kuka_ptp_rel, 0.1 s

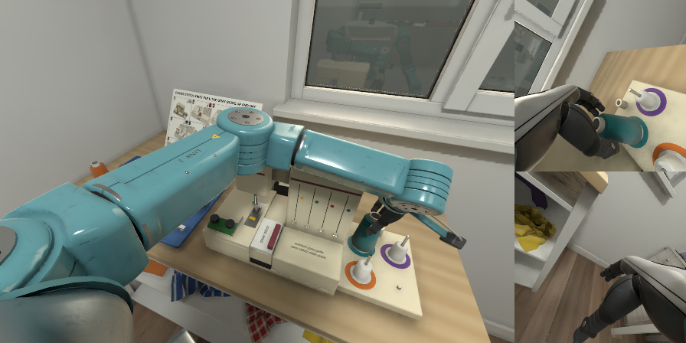R joints -23 38 1 114 20 -43 20, 341 -361 678, 0 0 -100, 100 0 0, 96, tips 15 -12 123, 21 106 124, 4 106 125. L joints 98 16 -96 87 50 -87 75, 592 87 934, -2 23 -97, -100 -10 0, 60, tips 15 -9 124, 24 -84 125, 6 -84 125. Torso joints 271. Base. Head 43 37. Camera 147 59 1341, 59 54 -60, 68 -74 0

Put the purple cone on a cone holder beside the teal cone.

L: PTP_REL {A1 1.85, A2 -0.34, A3 1.02, A4 -0.38, A5 1.87, A6 -1.36, A7 -0.33}
L: GRIP(58.8)
